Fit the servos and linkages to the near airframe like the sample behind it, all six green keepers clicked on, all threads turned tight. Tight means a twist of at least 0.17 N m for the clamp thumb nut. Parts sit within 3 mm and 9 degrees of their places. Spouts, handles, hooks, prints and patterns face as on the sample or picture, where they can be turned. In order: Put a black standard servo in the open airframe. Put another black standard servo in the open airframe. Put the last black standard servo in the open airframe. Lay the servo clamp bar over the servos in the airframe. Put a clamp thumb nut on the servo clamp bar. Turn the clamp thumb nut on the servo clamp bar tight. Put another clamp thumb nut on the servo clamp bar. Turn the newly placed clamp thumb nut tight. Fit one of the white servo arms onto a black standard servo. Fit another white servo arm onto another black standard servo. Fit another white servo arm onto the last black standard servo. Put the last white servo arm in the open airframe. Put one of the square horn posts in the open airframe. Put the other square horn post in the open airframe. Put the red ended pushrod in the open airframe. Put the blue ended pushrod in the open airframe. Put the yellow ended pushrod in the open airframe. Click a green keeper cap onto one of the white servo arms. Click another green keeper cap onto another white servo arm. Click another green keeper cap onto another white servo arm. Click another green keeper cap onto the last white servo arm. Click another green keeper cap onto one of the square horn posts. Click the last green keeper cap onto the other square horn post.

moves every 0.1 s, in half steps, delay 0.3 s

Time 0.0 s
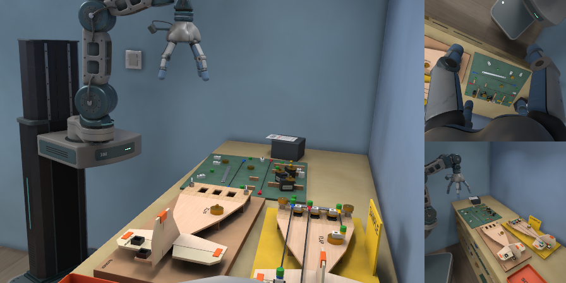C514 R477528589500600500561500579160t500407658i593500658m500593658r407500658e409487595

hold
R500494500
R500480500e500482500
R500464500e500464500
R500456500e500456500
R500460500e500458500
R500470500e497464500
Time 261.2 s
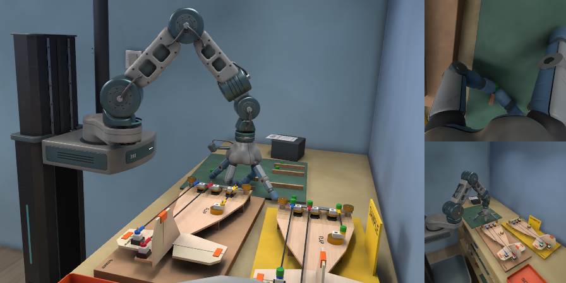C514 R527613559500600500569500573004t500489628i624500638m500512628r376500638e481493554

R500502500i493500506r507500506
Ri492500506r506500505
Ri493500506r507500505
R502498499
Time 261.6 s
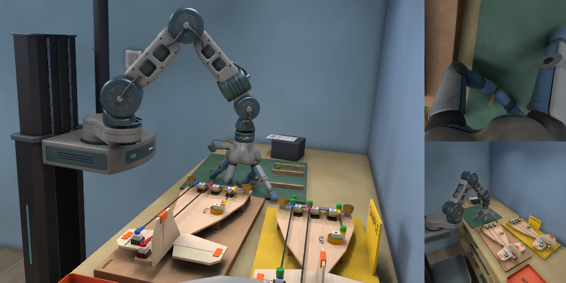C514 R526613559500600500569500573004t500488628i623500639m500512628r379500641e481493554

R502482499
R498462494i493500506r506500504
R487450480i495500504r506500504
R474446460500502500500i498500502m500498498r503500502
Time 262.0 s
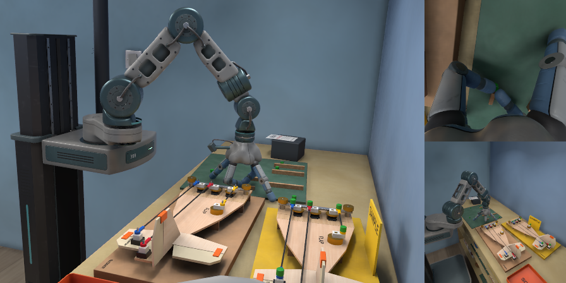C514 R526613559499600501569500573004t500488628i622500640m500512628r384500645e481493554

R464448440500504500500i500500499r501500500
R457452427500504500500r499500499
R452456421500504500500r498500499
R451460419498504501500
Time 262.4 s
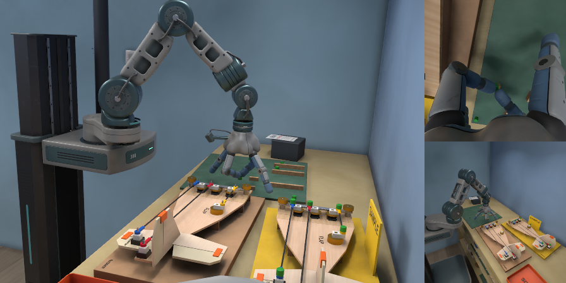C514 R524604554500600500569500572004t500488628i615500646m500512628r391500649e473487551

R451460419498504501500
R453462423500504500500
R455472429501504502500r501500500
R462488438500504503500m500497497r502500501
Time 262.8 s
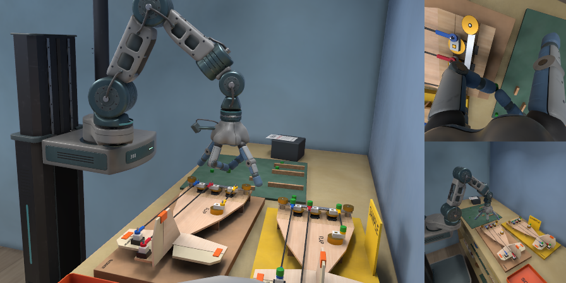C514 R513594538501600500571500570004t500488627i616500645m500512628r389500648e458482544

R478510461m500497498r502500501
R491528485t500501499m500498498
R498522497r499500500
R500508500
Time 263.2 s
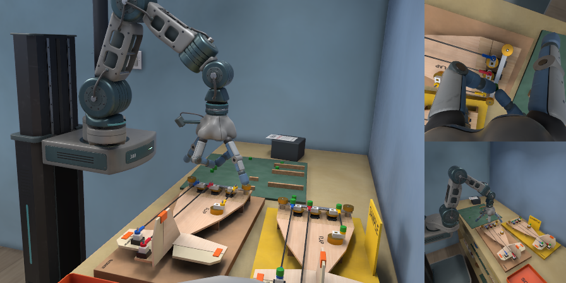C514 R504588522500600500573500568004t500488627i616500645m500512628r390500649e448480539

Ri501500499r499500499
hold
hold
R503502500
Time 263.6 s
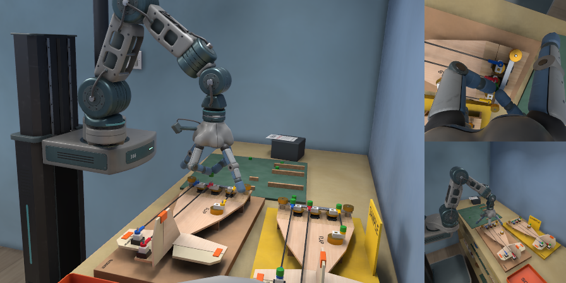C514 R502592520500600500573500568004t500488627i616500645m500512628r389500649e449481538

R503504500
R502506499
R500508500
R500510500
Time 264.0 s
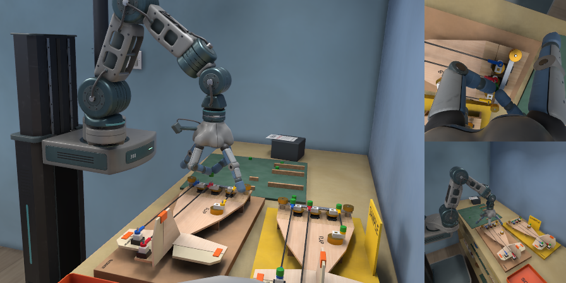C514 R503592520500600500573500568004t500488627i617500645m500512628r390500648e450481538

R500512500
R500514500
R500514500
hold
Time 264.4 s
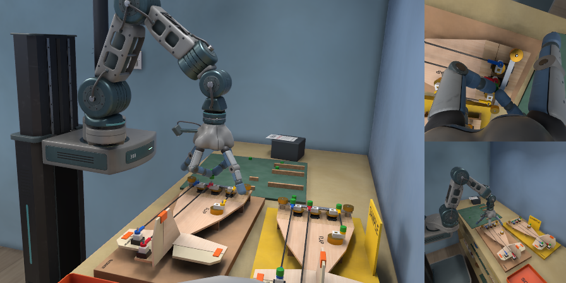C514 R503594520500600500573500568004t500488627i617500645m500512628r389500648e451482537

hold
R500500500
hold
Rr499500500
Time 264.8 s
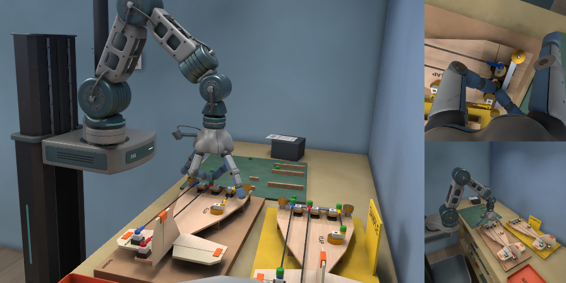C514 R503596520500600500573500568004t500488627i617500645m500512628r389500648e452482537

Rt500501500m500499500r499500500
Rt500499500m500501500r501500500
Rt500496500m500504500r501500500
hold
Ri503500497r494500496
Ri505500496r492500494
Ri506500495r491500494
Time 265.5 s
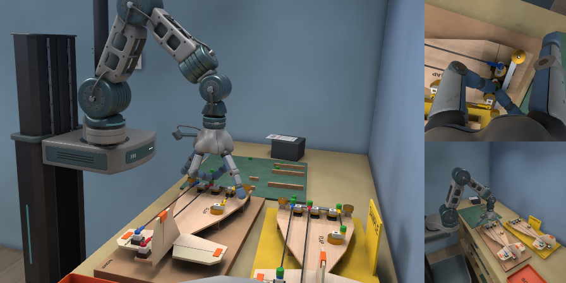C514 R503596520500600500573500568006t500487627i617500645m500513628r390500648e452482537

Ri505500496r492500494
R498494501r494500495
R498488501t500505500i502500498m500495500r496500496
R498490501
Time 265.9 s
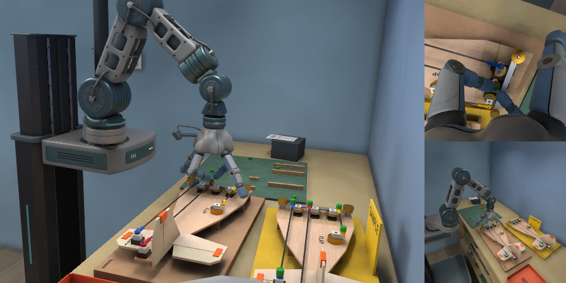C514 R503596520500600500573500568012t500484627i621500641m500516628r383500644e452482537

Rt500505500m500495500
Rt500505500m500495500
Rt500505500m500495500
R500506500t500501499m500499499
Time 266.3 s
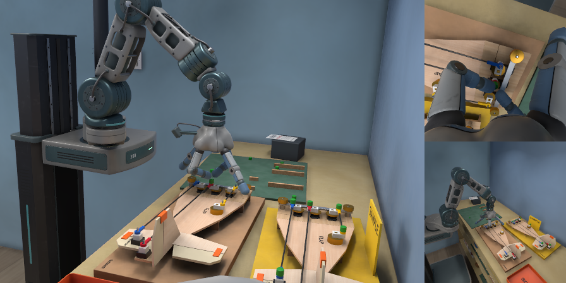C514 R503594520500600500573500568005t500488628i624500639m500513628r377500639e451482537

R500514500t500502498i499500501m500496497r502500502
R500514500i496500503m500497497r504500503
R500512500t500502499i495500504r505500504
R500516500t500502499i495500505m500496498r505500504
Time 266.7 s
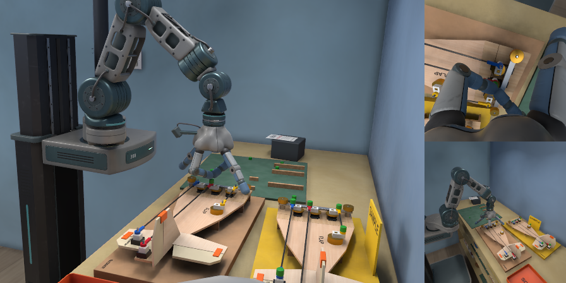C514 R503595520500600500573500568000t500492628i624500638m500509628r376500638e452482537

R500518500t500503499i493500505m500495498r505500504
R500522500i493500505r506500505
R499524498i493500505r507500505
R499528498i493500505r507500505
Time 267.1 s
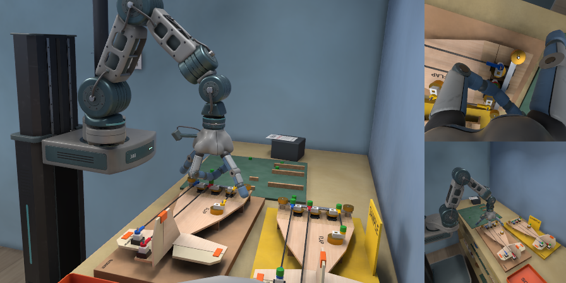C514 R503597520500600500573500568000t500493625i619500642m500507625r381500642e453482537

R499530498i493500505r507500505
R499530498i493500505m500496501r507500505
Ri493500504r507500504
R500528500501500502500r508500504
